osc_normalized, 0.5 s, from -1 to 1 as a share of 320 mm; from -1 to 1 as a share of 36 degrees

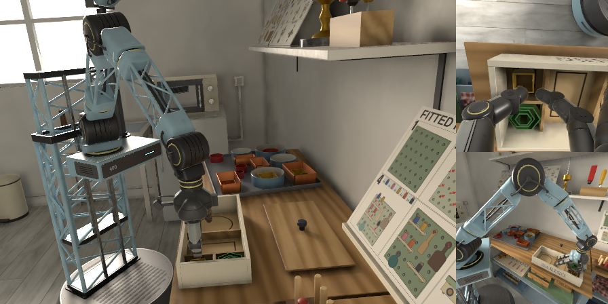R 728 -254 82, -1 2 -100, -56 83 2, 11, tips 0 -18 176, 30 120 161, 0 16 178, -30 124 157. Camera 1256 -890 604, -52 80 -30, 85 52 -6

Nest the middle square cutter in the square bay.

[0.005, 0.225, 0.111, 0.033, 0.016, 0.017, 0.85, 0.000, 0.000, 0.000, 0.000, 0.008, -0.005, 0.000, 0.000, 0.000, 0.000, 0.000, 0.000]
